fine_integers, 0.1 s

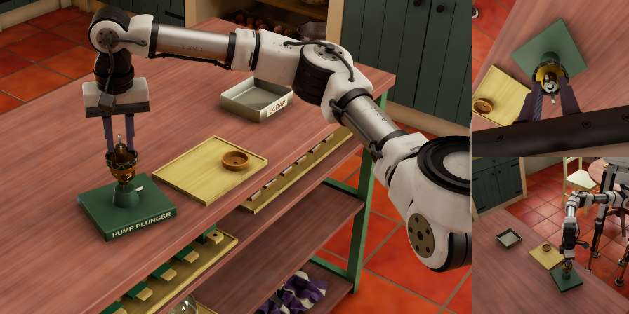R 824 -197 157, 1 0 -100, 88 48 1, 24. Camera 337 789 851, 22 -80 -56, -96 -27 1
82352,-19660,15694,16075,26961,115,2422

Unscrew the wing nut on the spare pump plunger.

82363,-19653,15692,16079,26892,65,5733
